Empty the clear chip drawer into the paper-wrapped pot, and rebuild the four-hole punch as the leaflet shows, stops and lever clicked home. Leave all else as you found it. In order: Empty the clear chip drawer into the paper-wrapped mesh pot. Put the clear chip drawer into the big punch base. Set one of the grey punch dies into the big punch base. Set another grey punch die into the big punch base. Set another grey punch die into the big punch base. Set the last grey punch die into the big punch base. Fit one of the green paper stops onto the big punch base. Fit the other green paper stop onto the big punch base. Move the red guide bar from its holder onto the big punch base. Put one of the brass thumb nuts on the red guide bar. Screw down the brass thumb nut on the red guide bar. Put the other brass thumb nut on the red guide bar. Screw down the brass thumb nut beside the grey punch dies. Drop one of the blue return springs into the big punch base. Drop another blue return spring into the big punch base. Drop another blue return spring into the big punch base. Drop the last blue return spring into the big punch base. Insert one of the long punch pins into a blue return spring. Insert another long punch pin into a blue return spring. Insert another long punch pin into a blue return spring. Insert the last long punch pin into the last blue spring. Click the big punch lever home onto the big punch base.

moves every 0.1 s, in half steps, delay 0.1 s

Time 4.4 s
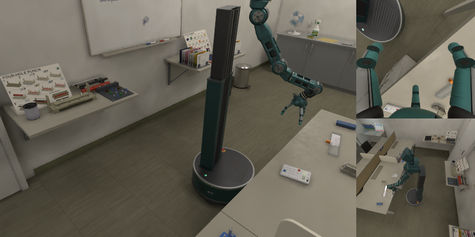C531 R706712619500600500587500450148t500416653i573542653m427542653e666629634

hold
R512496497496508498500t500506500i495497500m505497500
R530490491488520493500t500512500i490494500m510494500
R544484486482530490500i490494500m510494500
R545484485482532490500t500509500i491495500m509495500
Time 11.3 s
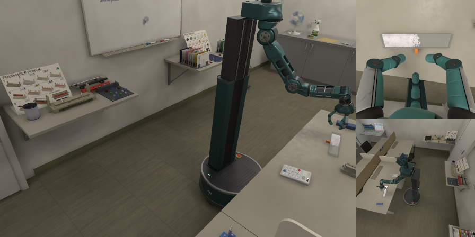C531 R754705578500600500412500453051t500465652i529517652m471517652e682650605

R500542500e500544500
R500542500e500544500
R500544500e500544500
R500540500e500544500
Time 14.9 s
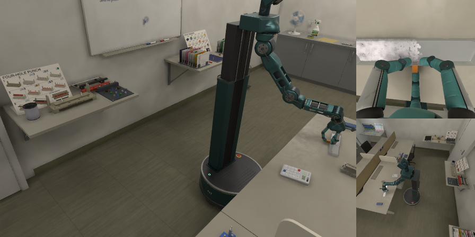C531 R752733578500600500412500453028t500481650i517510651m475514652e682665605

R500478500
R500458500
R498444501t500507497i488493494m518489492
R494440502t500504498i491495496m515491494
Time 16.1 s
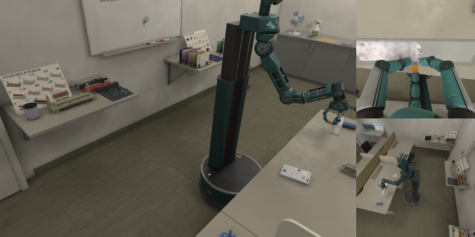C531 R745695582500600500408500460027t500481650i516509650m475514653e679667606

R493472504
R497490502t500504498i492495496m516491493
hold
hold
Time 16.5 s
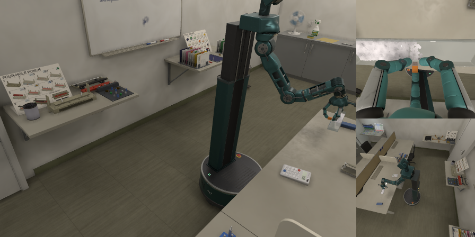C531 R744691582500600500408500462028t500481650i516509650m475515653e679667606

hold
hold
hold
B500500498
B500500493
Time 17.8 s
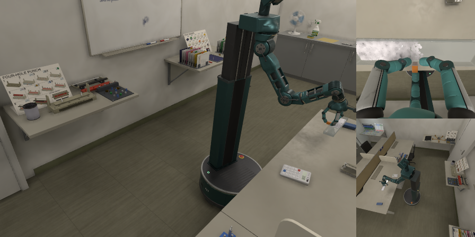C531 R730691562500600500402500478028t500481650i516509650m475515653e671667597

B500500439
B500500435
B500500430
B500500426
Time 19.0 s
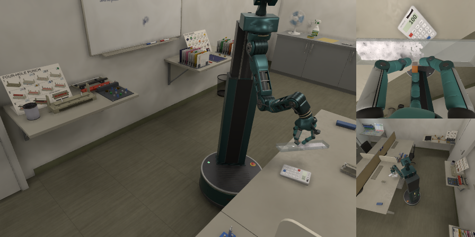C531 R653691514500600500410500543028t500481650i516509650m475515653e628667578

B501500409
B500500409
B500500409
B500500411
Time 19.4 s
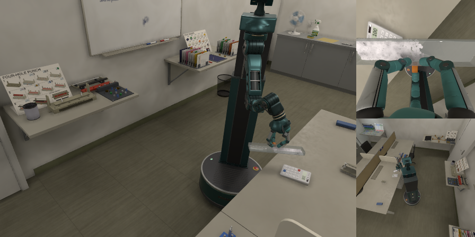C531 R622691511500600500422500563028t500481650i516509650m475515653e610667579

B500500413
B500500415
B500500418
B500500421
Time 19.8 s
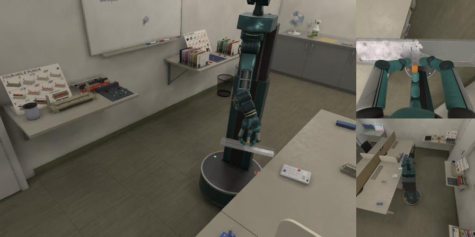C531 R584691516500600500442500581028t500481650i516509650m475515653e593667584

B500500425
B500500428
B500500432
B500500437
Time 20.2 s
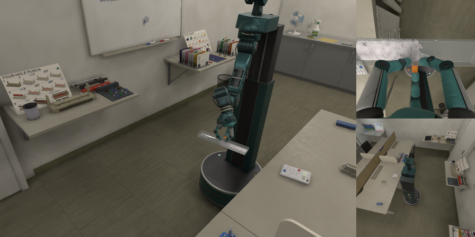C531 R561691526500600500458500591028t500481650i516509650m475515653e581667592

R502500499 B500500442
B500500447
B500500453
B500500459
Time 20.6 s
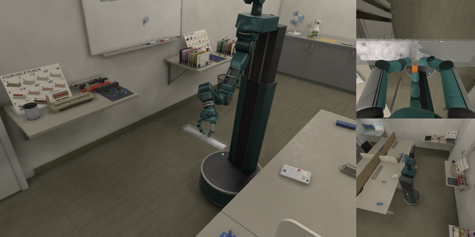C531 R540691538500600500475500597028t500481650i516509650m475515653e573667599

R502498499 B500500465
B500500471
B500500477
B500500483
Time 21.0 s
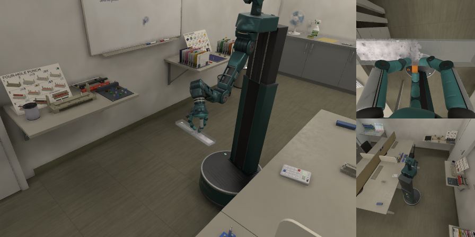C531 R531691546500600500483500599028t500481650i516509650m475515653e569667603

R502500499 B500500489
hold
B503500498
B509500496
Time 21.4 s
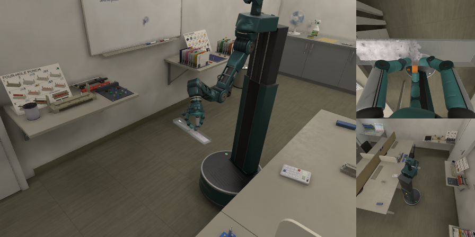C531 R529691548500600500485500599028t500481650i516509650m475515653e567667604

B515500492
B521500487
B527500483
B533500479
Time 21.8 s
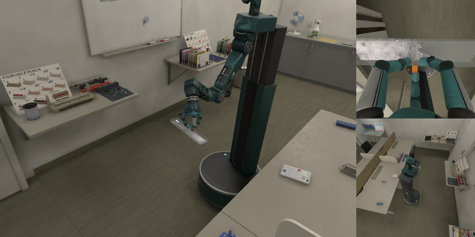C531 R521691547500600500488500599028t500481650i516509650m475515653e559667603

B538499476
R498500501 B544499473
B549499471
B553499469
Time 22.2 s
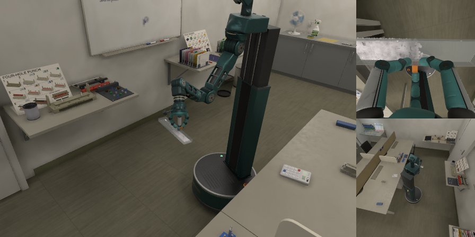C531 R499691548500600500494500600028t500481650i516509650m475515653e540667600

B557498465
B561498463
B565498462
R498500501 B569497460
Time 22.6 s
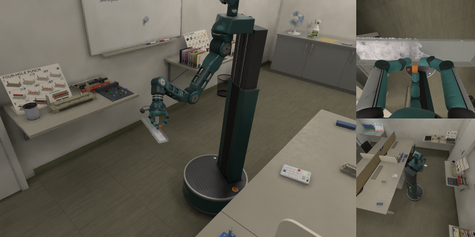C531 R468691551500600500504500600028t500481650i516509650m475515653e513667599

B572497457
B574497457
B576497457
B578496454
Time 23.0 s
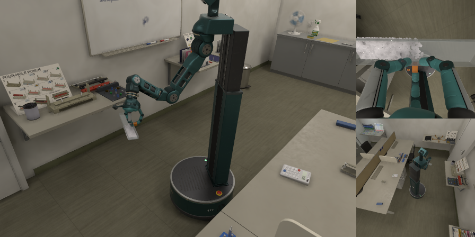C531 R425691560500600500518500598028t500481650i516509650m475515653e480667602

B578496453
B578496455
B578497456
B578497455
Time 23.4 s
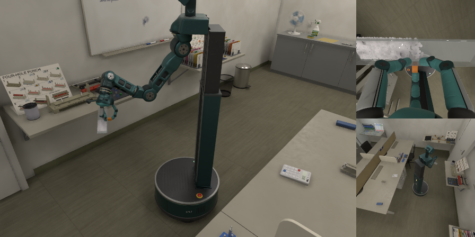C531 R385691575500600500531500595028t500481650i516509650m475515653e445667609

B577496454
B577496454
B575497457
B572497460
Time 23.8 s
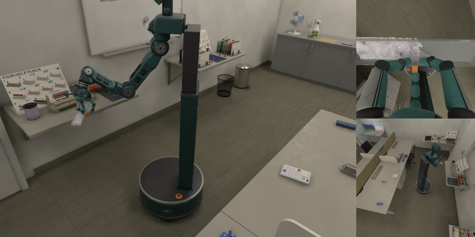C531 R348691595500600500543500590028t500481650i516509650m475515653e412667620

B569497459
B567497461
B563497464
B559498466
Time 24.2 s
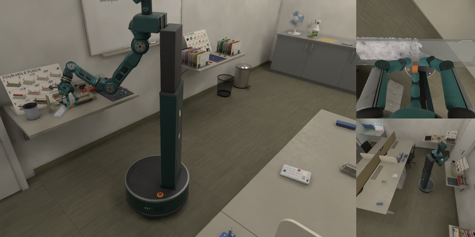C531 R322691613500600500552500585028t500481650i516509650m475515653e385667634

B554498469
B550498472
B545498474
B540499478
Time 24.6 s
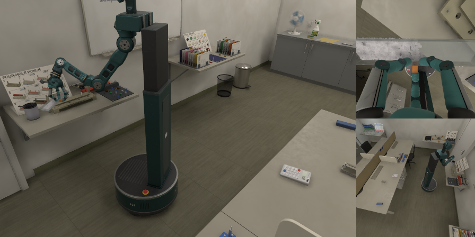C531 R298692634500600500561500580028t500481650i516509650m475515653e366667646

R502498499 B534499482
B529499484
B523499487
R503498498 B517499491
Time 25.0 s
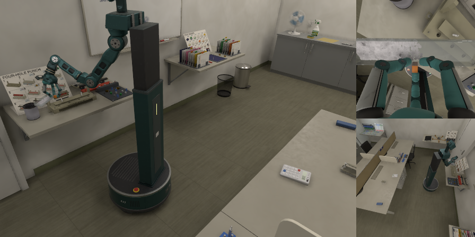C531 R287692644500600500564500577028t500481650i516509650m475515653e354667654

B510499494
hold
hold
hold
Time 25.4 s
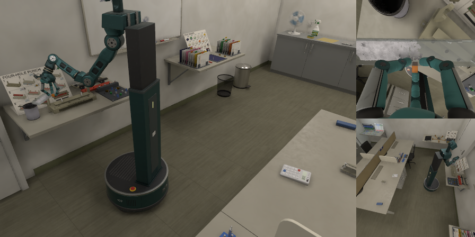C531 R284692647500600500565500576028t500481650i516509650m475515653e352667655

hold
R498500501
hold
hold
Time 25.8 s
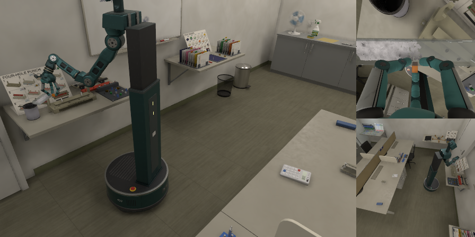C531 R284691647500600500565500576028t500481650i516509650m475515653e352667655

hold
R483492511502500499500 B500500500
R460486523506500498500
R438476537510500496500t500505498i491495495m517490493
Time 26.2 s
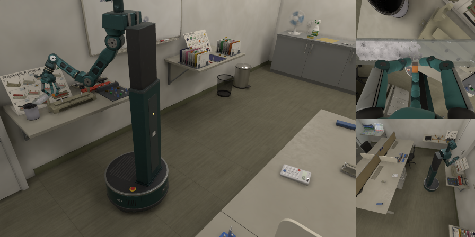C531 R282690649501600501565499576028t500481650i516509650m475515653e349664656

R429468545511500495500
R426458552511500495500t500506497i490494494m518490492
R430450554513500494500t500507497i488493494m520489491
R437444557515498493500t500509496i486492493m522487490
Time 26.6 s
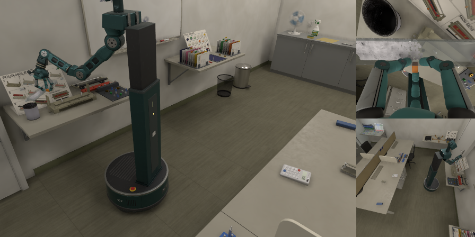C531 R268684658505600508565490576028t500481650i516509650m475515653e335649659

R447442558515498493500
R461460546511498495500
R474482533508498497500
R487512518i487492492
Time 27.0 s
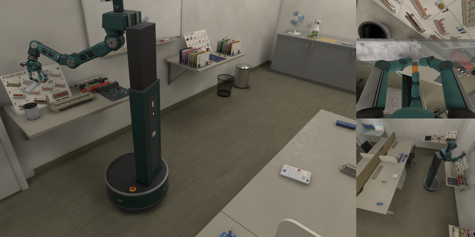C531 R258674669509598517563481575027t500482650i515509650m475515653e326632663

R495526508
R501526502
R500512500
hold
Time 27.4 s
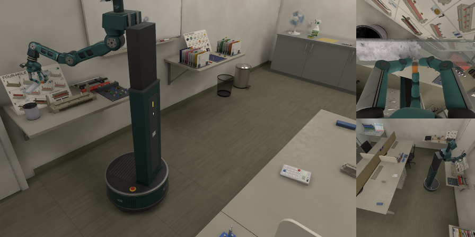C531 R257678671510598518563480575027t500482650i515509650m475515653e326633663

hold
R500500500
hold
hold
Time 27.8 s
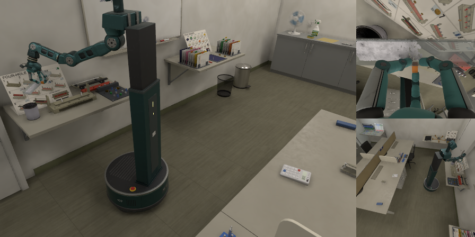C531 R257679671509598518563480575027t500482650i515509650m475515653e326633663

hold
R501522497503498498500
R501544494508498497500
R502552492508498497500
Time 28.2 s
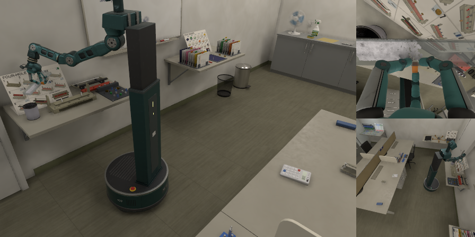C531 R257684670511597521562477575027t500482650i515509650m475515653e326634662

R498544494509498499500
R498538497509496499500
R498534497509496499500
R496526493512496500500
